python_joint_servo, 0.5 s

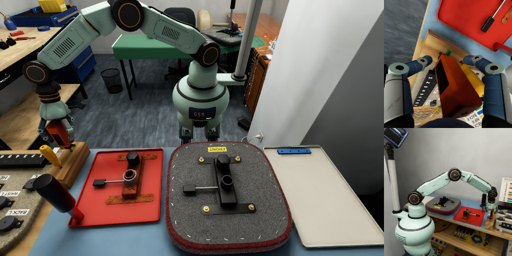R joints 63 52 68 23 52 -75, 350 -571 155, 27 -1 -96, 96 -2 27, 70, tips 0 -43 146, 37 22 147, -37 21 147. Torso joints 312. Base. Camera 866 -80 679, -73 2 -68, 2 100 1
arm.servo_j([1.102, 0.909, 1.181, 0.406, 0.916, -1.312])
arm.gripper.move(0.070)
arm.move_thumb(0.000, -0.043, 0.146)
arm.move_index(0.037, 0.022, 0.147)
arm.move_middle(-0.037, 0.021, 0.147)
torso.move(0.312)
base.move(0.000, 0.000, 0.000)

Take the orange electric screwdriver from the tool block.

arm.servo_j([1.101, 0.907, 1.183, 0.407, 0.914, -1.311])
arm.gripper.move(0.060)
arm.move_thumb(0.000, -0.038, 0.146)
arm.move_index(0.033, 0.019, 0.147)
arm.move_middle(-0.033, 0.019, 0.147)
